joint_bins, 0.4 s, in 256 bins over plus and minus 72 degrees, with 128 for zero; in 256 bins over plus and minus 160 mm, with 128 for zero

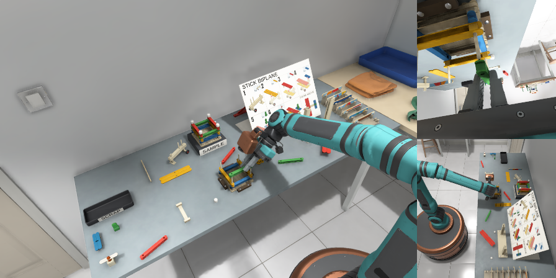R joints 25 -4 120 51 75 -111, 591 -64 108, 29 69 -66, -92 39 0, 11. Base. Camera 214 519 902, 51 -53 -67, -77 -63 -9

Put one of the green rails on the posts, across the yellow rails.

128 129 128 128 128 127 0 128 128 128
